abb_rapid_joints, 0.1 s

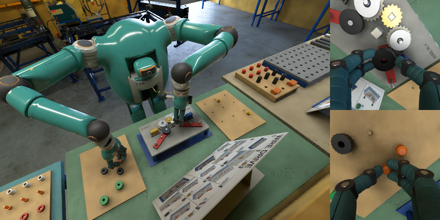R joints 89 72 -95 104 94 -67 -85, 444 -285 20, 0 0 -100, -69 72 0, 5, tips 0 -12 146, 12 11 147, -12 11 147. L joints 96 40 -75 96 -85 88 -150, 440 36 120, 1 0 -100, -69 73 -1, 31, tips 0 24 145, 12 -23 147, -12 -24 147. Torso joints 486. Base. Camera 809 -193 650, -62 26 -74, 46 89 -7
T_ROB_R: MoveAbsJ [88.8,72.0,-94.6,104.3,93.9,-66.8,-84.5], vmax, fine, tool0;
T_ROB_R: g_MoveTo 5.1;
T_ROB_R: Set_thumb [0.0,-11.5,145.6];
T_ROB_R: Set_index [11.5,10.5,146.6];
T_ROB_R: Set_middle [-11.5,10.8,147.1];
T_ROB_L: MoveAbsJ [96.4,40.0,-75.4,96.2,-85.2,87.6,-150.5], vmax, fine, tool0;
T_ROB_L: g_MoveTo 30.6;
T_ROB_L: Set_thumb [0.0,24.1,145.2];
T_ROB_L: Set_index [11.5,-23.3,146.5];
T_ROB_L: Set_middle [-11.5,-24.0,146.6];
Set_torso [485.9];
Set_base [0.0,0.0,0.0];

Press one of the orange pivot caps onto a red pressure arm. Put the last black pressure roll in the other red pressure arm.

T_ROB_R: g_MoveTo 0.0;
T_ROB_R: Set_thumb [0.0,-3.0,142.2];
T_ROB_R: Set_index [11.5,4.0,144.0];
T_ROB_R: Set_middle [-11.5,3.6,144.2];
T_ROB_L: MoveAbsJ [96.0,39.6,-75.7,95.4,-85.3,87.6,-151.0], vmax, fine, tool0;
T_ROB_L: g_MoveTo 15.7;
T_ROB_L: Set_thumb [0.0,9.4,140.5];
T_ROB_L: Set_index [11.5,-11.4,143.3];
T_ROB_L: Set_middle [-11.5,-12.0,143.4];
Set_base [0.1,0.0,0.0];
